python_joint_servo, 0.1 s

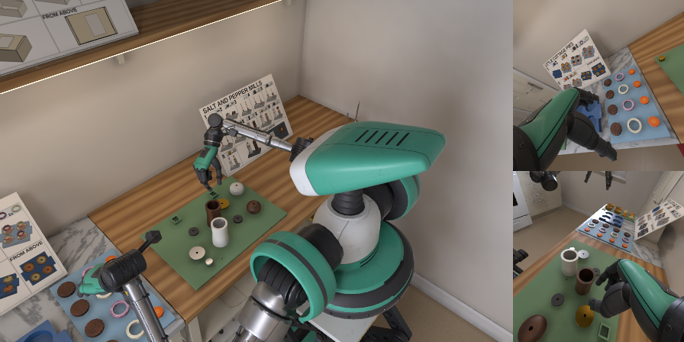R joints 81 7 -50 44 93 -99 -49, 541 -4 139, -35 -1 -94, -2 100 -1, 15, tips 15 26 124, 15 69 126, 6 43 74, -10 41 65, -22 39 59. L joints -4 55 56 126 64 -108 16, 342 480 239, 0 0 -100, -96 -26 0, 96, tips 15 12 123, 21 -106 124, 4 -106 125, -13 -107 122, -28 -104 102. Torso joints 264. Base. Camera -231 600 1037, 52 -55 -65, -73 -69 0
right.servo_j([1.405, 0.116, -0.878, 0.763, 1.627, -1.728, -0.853])
right.gripper.move(0.015)
right.move_thumb(0.015, 0.026, 0.124)
right.move_index(0.015, 0.069, 0.126)
right.move_middle(0.006, 0.043, 0.074)
right.move_ring(-0.010, 0.041, 0.065)
right.move_little(-0.022, 0.039, 0.059)
left.servo_j([-0.063, 0.965, 0.970, 2.204, 1.110, -1.881, 0.282])
left.gripper.move(0.096)
left.move_thumb(0.015, 0.012, 0.123)
left.move_index(0.021, -0.106, 0.124)
left.move_middle(0.004, -0.106, 0.125)
left.move_ring(-0.013, -0.107, 0.122)
left.move_little(-0.028, -0.104, 0.102)
torso.move(0.264)
base.move(0.000, 0.000, 0.000)

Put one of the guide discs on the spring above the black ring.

right.servo_j([1.406, 0.108, -0.879, 0.757, 1.627, -1.728, -0.864])
right.gripper.move(0.016)
right.move_index(0.015, 0.068, 0.126)
right.move_ring(-0.010, 0.040, 0.065)
right.move_little(-0.021, 0.039, 0.059)
